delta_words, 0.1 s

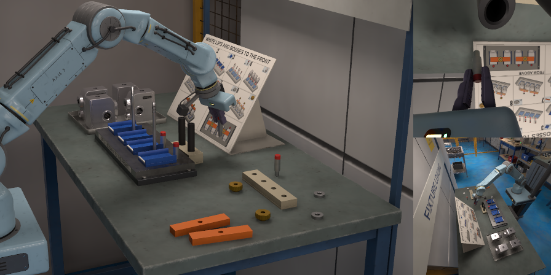R 32 593 1832, 28 92 27, -70 0 71, 15. Base. Camera 707, 0 33 94, 100 0 0

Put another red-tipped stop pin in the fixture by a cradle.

R left 45 up 10 away 33 ccw 3 close 15 B500500500
